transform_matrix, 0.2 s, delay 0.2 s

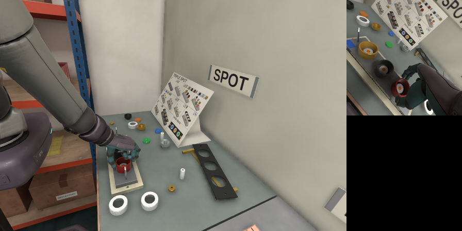R 366 -2 61, 0 0 -100, 96 28 0, 53, tips 15 12 124, 23 81 125, 7 81 125, -10 40 66, -21 39 60. Base. Camera 320 -479 472, 40 81 -43, 91 -40 7
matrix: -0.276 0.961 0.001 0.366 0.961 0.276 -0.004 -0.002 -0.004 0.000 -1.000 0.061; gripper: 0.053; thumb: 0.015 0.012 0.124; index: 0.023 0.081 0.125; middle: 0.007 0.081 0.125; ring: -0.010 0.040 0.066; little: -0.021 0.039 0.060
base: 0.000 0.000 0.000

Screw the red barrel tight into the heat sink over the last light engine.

matrix: -0.365 0.931 0.003 0.365 0.931 0.365 0.000 -0.004 -0.001 0.003 -1.000 0.059; gripper: 0.046; thumb: 0.015 0.016 0.124; index: 0.023 0.074 0.125; middle: 0.007 0.076 0.125
